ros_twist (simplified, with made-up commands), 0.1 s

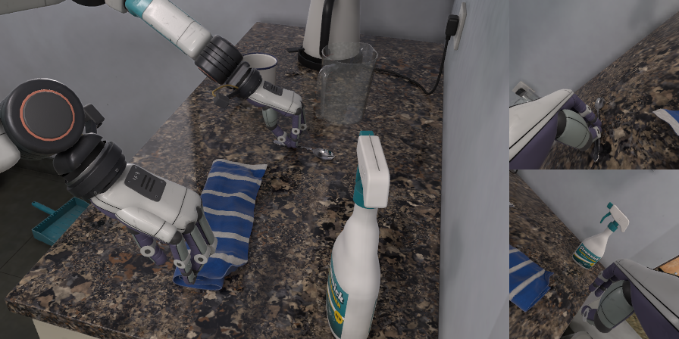R 640 -99 144, 5 1 -100, 99 13 5, 27, tips 15 27 122, 21 69 123, 4 68 123, -13 69 119, -28 72 108. L 707 373 20, 23 2 -97, -97 -8 -23, 0, tips 15 -46 121, 21 -56 121, 3 -52 123, -13 -51 120, -27 -57 108. Camera 815 -490 574, -17 79 -59, 98 21 1

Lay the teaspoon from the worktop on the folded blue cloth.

right_twist: {linear: {x: 0.000, y: 0.000, z: 0.000}, angular: {x: 0.00, y: 0.00, z: 0.00}}
right_gripper: {position: 0.027}
right_thumb: {thumb_x: 0.000, thumb_y: 0.000, thumb_z: 0.000}
right_index: {index_x: 0.000, index_y: 0.000, index_z: 0.000}
right_middle: {middle_x: 0.000, middle_y: 0.000, middle_z: 0.000}
right_ring: {ring_x: 0.000, ring_y: 0.000, ring_z: 0.000}
right_little: {little_x: 0.000, little_y: 0.000, little_z: 0.000}
left_twist: {linear: {x: -0.047, y: 0.030, z: 0.000}, angular: {x: 0.01, y: -0.03, z: -0.33}}
left_gripper: {position: 0.000}
left_thumb: {thumb_x: 0.000, thumb_y: 0.000, thumb_z: 0.000}
left_index: {index_x: 0.000, index_y: 0.000, index_z: 0.000}
left_middle: {middle_x: 0.000, middle_y: 0.000, middle_z: 0.000}
left_ring: {ring_x: 0.000, ring_y: 0.000, ring_z: 0.000}
left_little: {little_x: 0.000, little_y: 0.000, little_z: 0.000}
